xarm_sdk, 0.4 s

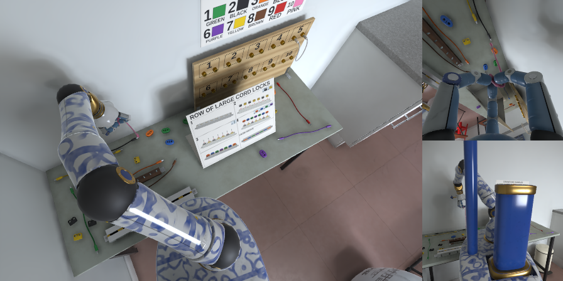R 560 222 279, 22 -17 -96, 70 -66 27, 8, tips 0 -11 131, 12 5 132, -10 5 132. Base. Camera 85 45 1016, 38 -16 -91, -30 -95 4
arm.set_servo_cartesian([560.1, 222.1, 278.6, 164.1, -1.5, 47.4])
arm.set_gripper_position(47)
arm.move_thumb(0.0, -11.0, 131.4)
arm.move_index(12.1, 4.9, 132.3)
arm.move_middle(-10.3, 5.4, 132.3)
base.move(0.0, 0.0, 0.0)

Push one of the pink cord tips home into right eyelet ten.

arm.set_servo_cartesian([560.2, 220.6, 278.7, 164.1, -1.5, 47.4])
arm.set_gripper_position(0)
arm.move_index(1.1, 2.9, 124.3)
arm.move_middle(0.7, 3.5, 124.5)
base.move(7.1, -41.1, 0.0)
